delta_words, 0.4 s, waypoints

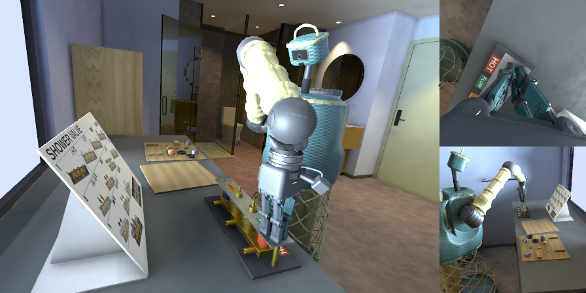R 140 275 404, 1 100 1, -78 1 -62, 7. Base. Camera 364, 2 25 97, 100 -9 0

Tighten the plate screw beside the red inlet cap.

R right 1 close 7 B500500500
